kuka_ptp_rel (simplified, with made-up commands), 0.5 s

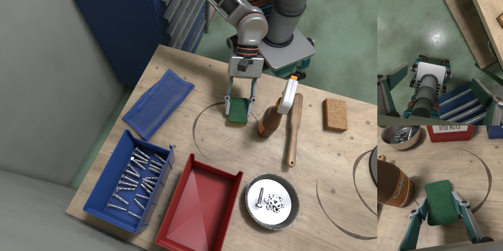R joints -9 103 -12 120 61 -60 -79, 521 -606 27, 55 -32 -77, -50 -87 0, 56. L joints 116 6 -85 92 -105 118 -131, 417 -39 251, 0 0 -100, 0 -100 0, 144. Torso joints 293. Camera 782 -880 709, -37 13 -92, 40 91 -3

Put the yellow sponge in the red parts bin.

R: PTP_REL {A1 3.93, A2 4.67, A3 -2.26, A4 0.99, A5 3.74, A6 1.62, A7 -0.53}
R: GRIP(40.1)
L: PTP_REL {A1 -0.01, A2 0.14, A3 0.04, A4 0.16, A5 0.01, A6 -0.02, A7 0.04}
